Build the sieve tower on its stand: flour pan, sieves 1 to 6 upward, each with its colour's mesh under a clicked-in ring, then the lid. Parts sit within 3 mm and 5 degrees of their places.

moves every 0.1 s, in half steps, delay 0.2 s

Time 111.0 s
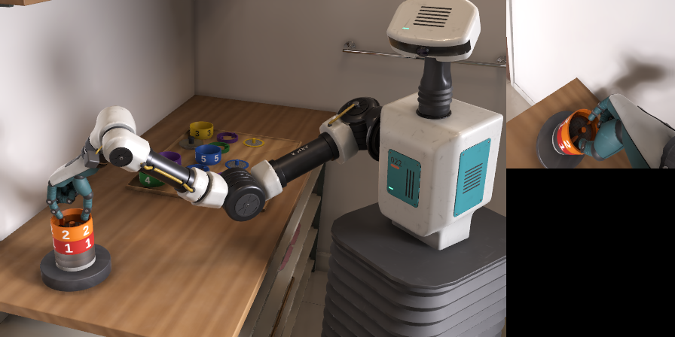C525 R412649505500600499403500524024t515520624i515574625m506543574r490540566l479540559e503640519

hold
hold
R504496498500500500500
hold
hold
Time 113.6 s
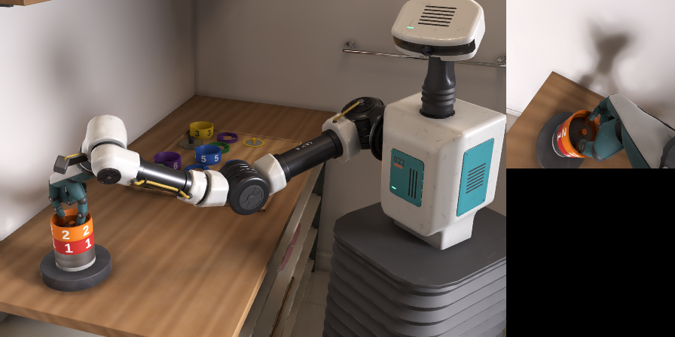C525 R412650506499600498413501549024t515519624i515573625m506543574r490540566l478539560e502636516

R504546498
R504534498503498494500
R504520497504498497500m500500499
R504510497504500498500
R504498498t501500500i500501500m500500501r500500501
R504490498t500499500i500502500r500500502l500500501
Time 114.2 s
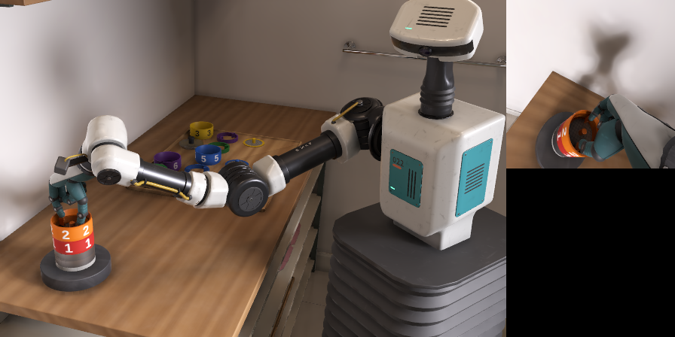C525 R412650506499600499413500549024t515519624i515573625m506543572r490540564l479539559e502636516

R506480499
R506472499
R506472499
R506482501
R504492500
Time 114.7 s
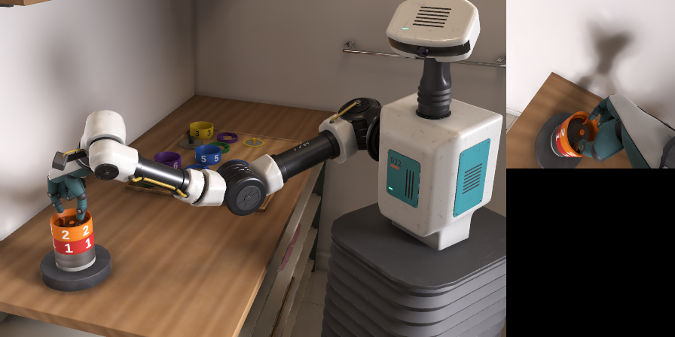C525 R412646505500600500413500549026t515518624i515575625m506543574r490540566l479539560e502635515

hold
hold
hold
B499497494
B498493484
B496488472
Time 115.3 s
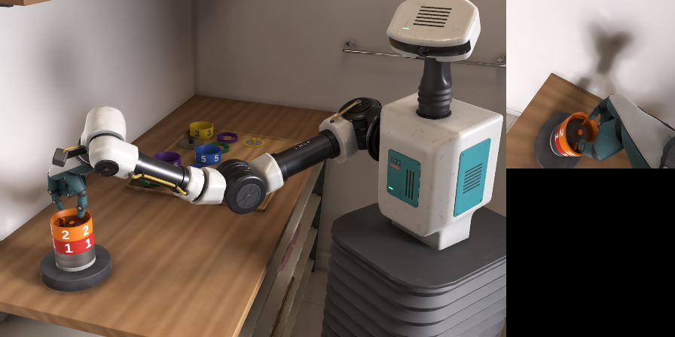C525 R412645507500600500413500550026t515518624i515575625m506543574r490540566l479539560e502634516

B494483462
B493478451
B491475442
B490473436
B489470431
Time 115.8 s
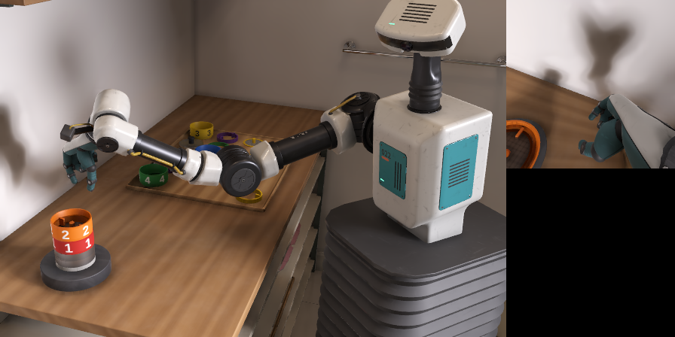C525 R410645549500600500422500563026t515518624i515575625m506543574r490540566l479539560e500634544

B488468426
B488467423
B488466421
B487467423
B488468426
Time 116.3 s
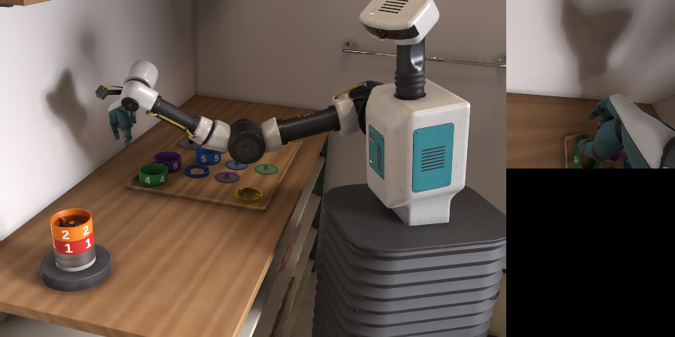C525 R421645613500600500440500580026t515518624i515575625m506543574r490540566l479539560e506634581

B489470430
B490473438
R500496496502500500500 B491476445
B493481454
B495485464
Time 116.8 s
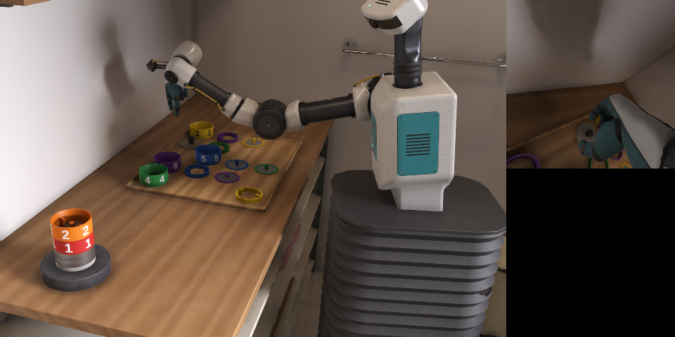C525 R453645681500600500465500594026t515518624i515575625m506543574r490540566l479539560e527634630

B497489475
B498494487
R500498496
hold
hold
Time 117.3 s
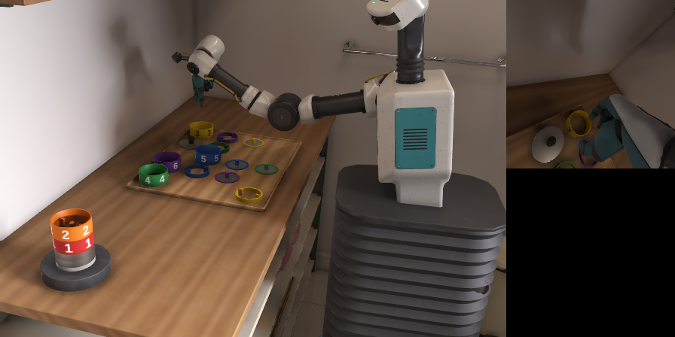C525 R465645698500600500473500596026t515518624i515575625m506543574r490540566l479539560e535634641

hold
hold
R505492523500492500500t500489500i500512500
R505492543500484500500t500477500i500523500
R507510557500480500500t500474500i500525500
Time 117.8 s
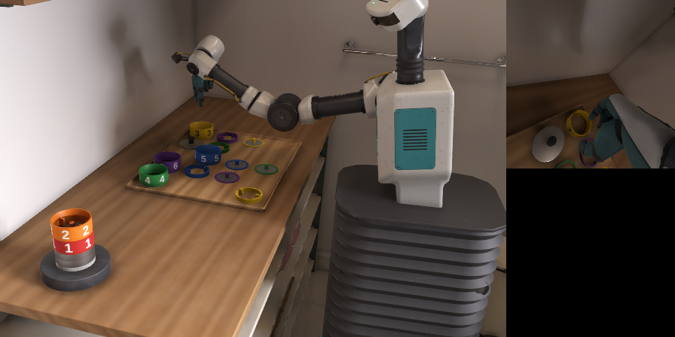C525 R465645700500600500471500596029t515516624i515577625m506543574r490540566l479539560e536633642

R507538557500478500500i500517499
R505562543500476502500
R503570529500476502500
R504564515500480500500
R503550508502484500500
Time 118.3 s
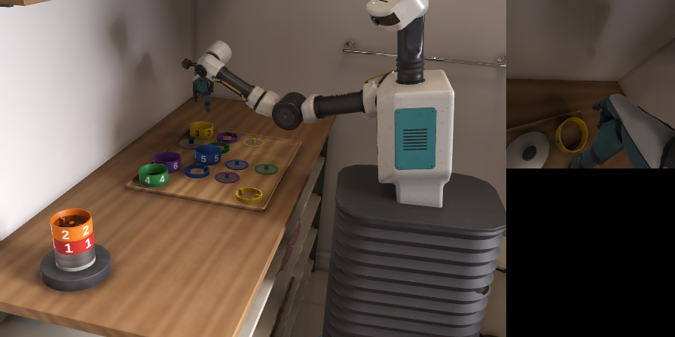C525 R466657713500600500452500587068t515490624i515603625m506543574r490540566l479539560e541638651

R504534502
R502520498500498502500
R502508496
R502504496500500500500
hold
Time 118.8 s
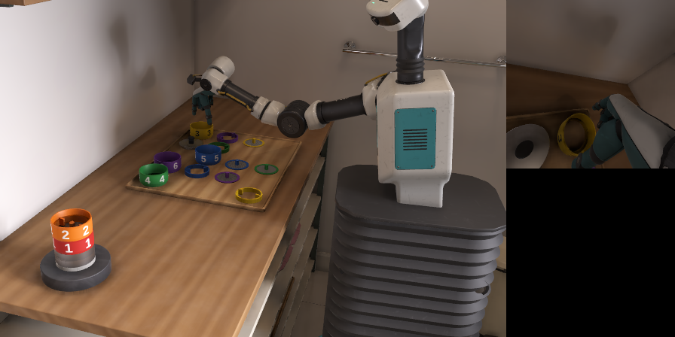C525 R466667714500600500445500584068t515490623i515603625m506543574r490540566l479539560e545643653

hold
R502496498
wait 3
R502512496
R500526496
R500532496
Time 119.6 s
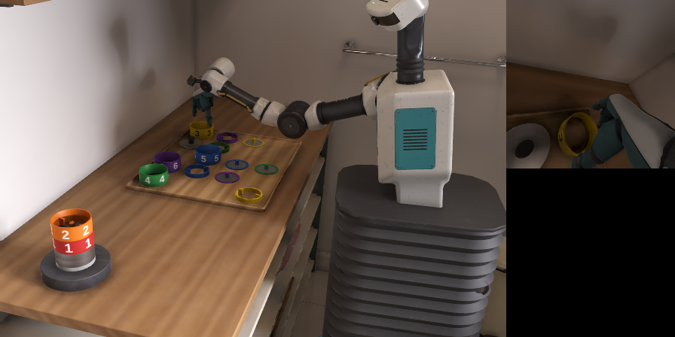C525 R466667715500600500445500584068t515490623i515603625m506543574r490540566l479539560e545644652

R502528498t500508501i500495501
R502522498
R502510498t500507500i500496500
R502502496t500501500i500504499
Rt500510502i500496501m500500499r500500499l500500499
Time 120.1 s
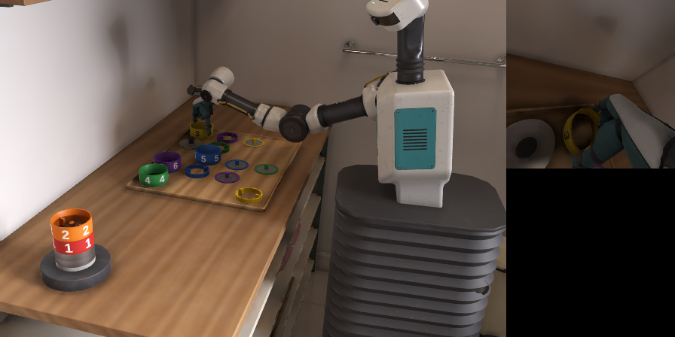C525 R466675715500600500445500584059t515496624i515597626m506543574r490540566l479539560e546646652

Rt501519502i501486502m500500497r500500497l500500497
Rt501524501i501477502l501500497
Ri501478502m500500497r500500497
Rt501524500m500500497r500500497l501501497
Rm500500497
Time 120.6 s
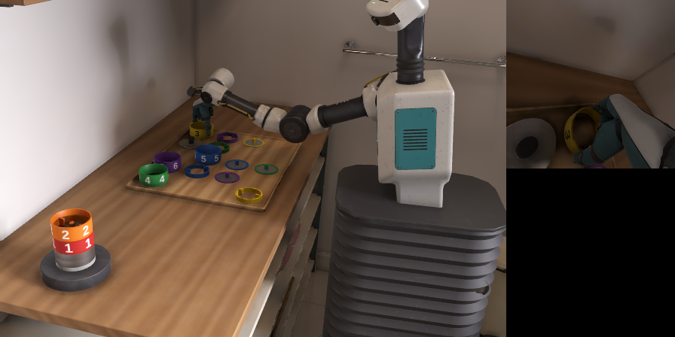C525 R466676714500600500445500584054t515500625i515593627m506543571r490540563l479539557e546647652

R502494498m500500497r500500497
R502486498m500500497r500500497l500500498
R502474498
R502454498i500480502m500500497r500501497l500500498
R502442496
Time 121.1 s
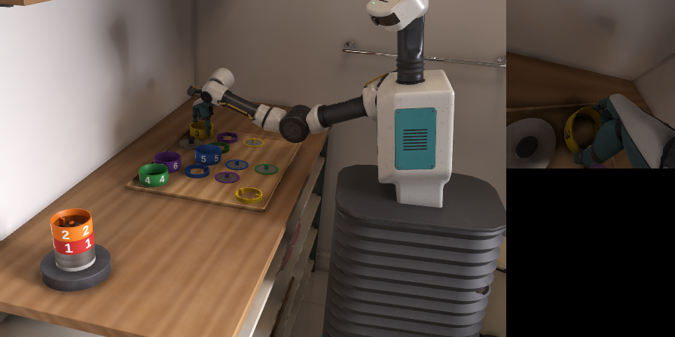C525 R466675714500600500445500584053t515500625i515594627m506544566r490540559l479540553e546646652

R502440496
R502440496m500501498r499501499l500501499
R502430496
R501418494
R501414492m500501500r500502499l500501499
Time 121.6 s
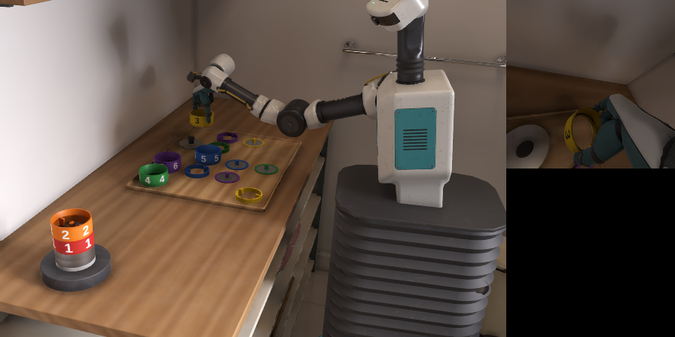C525 R466663714500600500445500584054t515500625i515595627m506544564r490541557l479540552e544641653

R501416490
R502430486
R500446482
R500470482
R500488486
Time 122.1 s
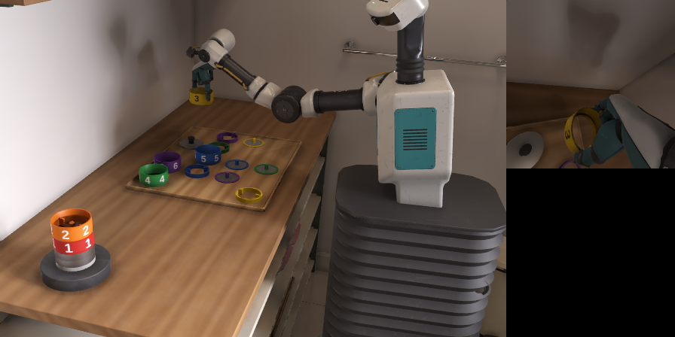C525 R466641712500600500445500584055t515500625i515595627m506545563r490543556l478542551e538629652

R501498490
hold
hold
hold
B500501505
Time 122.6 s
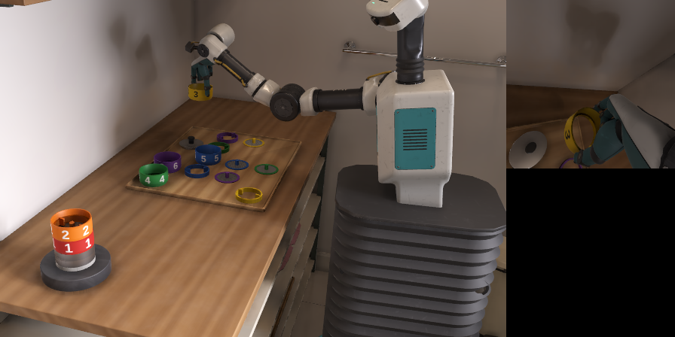C525 R466639710500600500445500584055t515500625i515595627m506545563r490543556l478542551e538629651

B501504514
B502506525
B502509535
B502511544
B503513551
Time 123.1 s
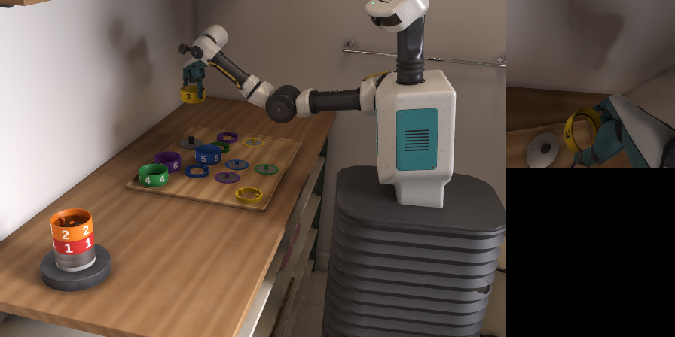C525 R455639697500600500439500580055t515500625i515595627m506545563r490543556l478542551e531629643

B503515559
B503516566
B503517572
B504519576
B504520578
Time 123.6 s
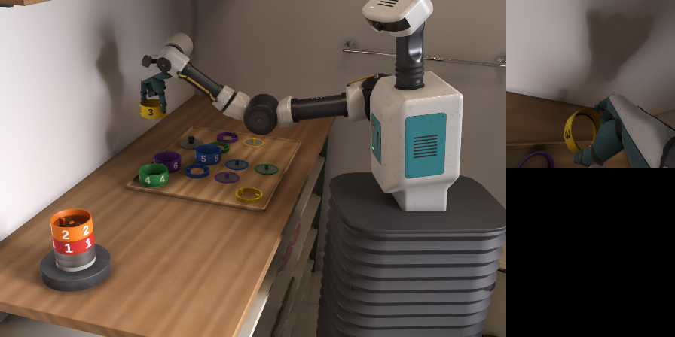C525 R427639649500600500423500563055t515500625i515595627m506545563r490543556l478542551e514629615

B504520580
B503519578
B503519577
B503518574
B504518571
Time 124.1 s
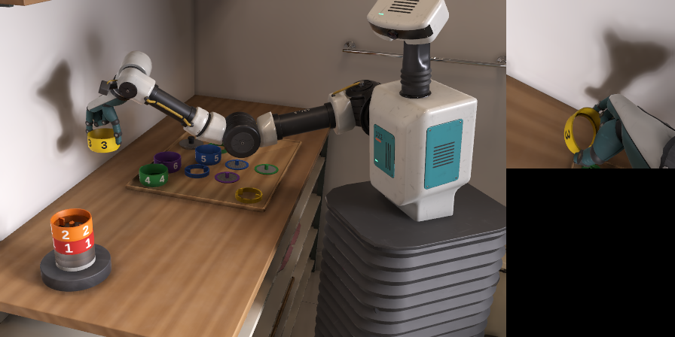C525 R409639586500600500408500540055t515500625i515595627m506545563r490543556l478542551e502629581

B503516565
B503515559
B503513551
B502510543
B502508535
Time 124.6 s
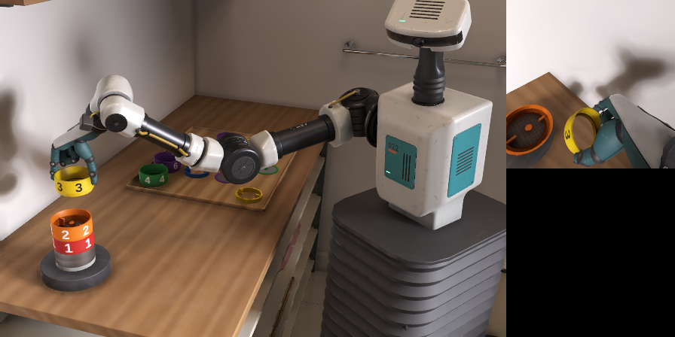C525 R409639522500600500401500514055t515500625i515595627m506545563r490543556l478542551e500629537

B501506524
B501503514
hold
hold
hold
